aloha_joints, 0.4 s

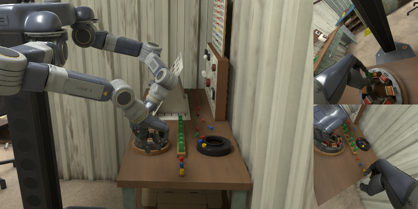R joints 84 90 -112 112 88 -33 -10, 416 -277 119, 0 0 -100, 82 58 0, 13, tips 15 27 124, 15 67 126, 6 43 74, -10 40 66, -21 39 60. L joints 6 72 -95 73 110 -80 -94, 344 -56 71, 2 1 -100, 92 38 2, 4, tips 15 -33 124, 16 -58 126, 7 -46 63, -11 -43 56, -22 -42 51. Torso joints 560. Base. Camera 489 -1177 583, -6 94 -33, 100 6 -1
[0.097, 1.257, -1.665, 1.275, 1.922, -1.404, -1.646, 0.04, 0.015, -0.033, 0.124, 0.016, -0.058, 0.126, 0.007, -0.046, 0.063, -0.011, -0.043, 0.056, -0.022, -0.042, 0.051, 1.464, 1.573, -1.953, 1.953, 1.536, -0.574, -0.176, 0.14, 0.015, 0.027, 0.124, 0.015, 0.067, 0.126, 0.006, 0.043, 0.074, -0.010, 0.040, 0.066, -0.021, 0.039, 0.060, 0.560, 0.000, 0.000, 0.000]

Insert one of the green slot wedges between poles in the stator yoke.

[0.097, 1.246, -1.669, 1.269, 1.916, -1.398, -1.653, 0.00, 0.016, -0.040, 0.123, 0.017, -0.051, 0.123, 0.007, -0.045, 0.064, -0.011, -0.043, 0.055, -0.022, -0.042, 0.051, 1.463, 1.572, -1.954, 1.953, 1.534, -0.573, -0.176, 0.13, 0.015, 0.027, 0.124, 0.015, 0.067, 0.125, 0.006, 0.043, 0.073, -0.010, 0.040, 0.066, -0.021, 0.039, 0.060, 0.560, 0.000, 0.000, 0.000]
